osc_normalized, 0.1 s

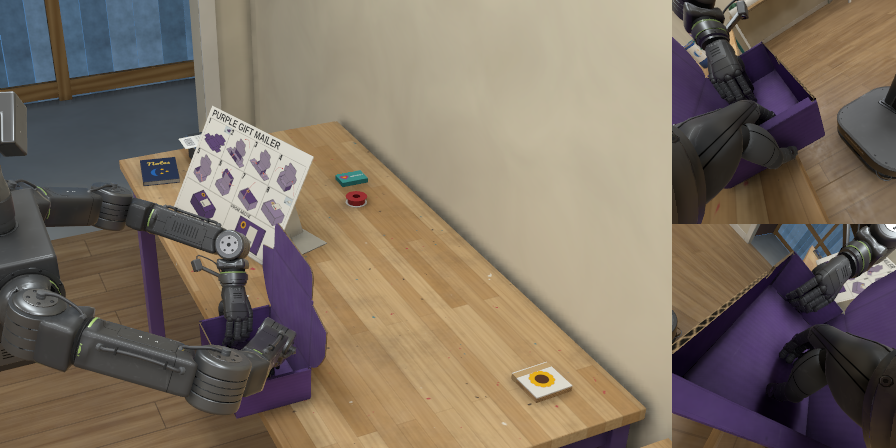R 503 -57 795, 6 -1 -100, 12 99 0, 39, tips 12 14 104, 17 65 105, 3 66 105, -10 66 102, -23 68 92. L 472 116 803, -26 6 -96, 0 100 6, 14, tips 15 -31 103, 17 -58 104, 4 -58 104, -10 -57 101, -23 -61 92. Base. Camera -15 -1616 2118, 35 79 -50, 92 -40 0

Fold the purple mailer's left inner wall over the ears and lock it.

[0.000, 0.000, 0.000, 0.000, 0.000, 0.000, -0.10, 0.000, 0.000, 0.000, 0.000, 0.000, 0.000, 0.000, 0.000, 0.000, 0.000, 0.000, 0.000, 0.000, 0.000, 0.000, -0.001, 0.001, -0.016, 0.007, 0.004, -0.003, 0.97, -0.006, -0.001, -0.003, 0.000, 0.000, 0.000, 0.000, 0.000, 0.000, -0.003, -0.008, 0.007, 0.000, 0.000, 0.000, 0.000, 0.000, 0.000]
